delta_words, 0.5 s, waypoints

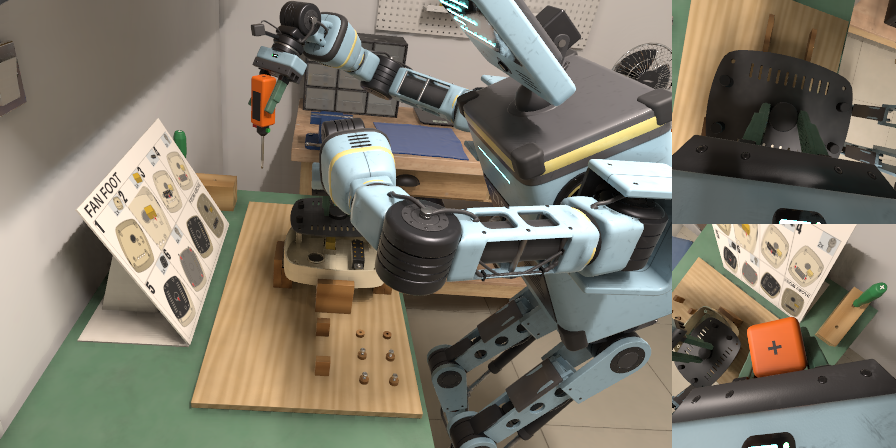R -135 345 1099, -34 84 -42, -77 0 64, 42. L 50 498 919, 4 90 43, 100 -5 2, 39. Base. Camera 1450, 5 50 86, 100 -9 0

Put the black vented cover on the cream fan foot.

R up 1 close 10 L right 3 down 19 near 65 tipright 1 close 10 B500500500
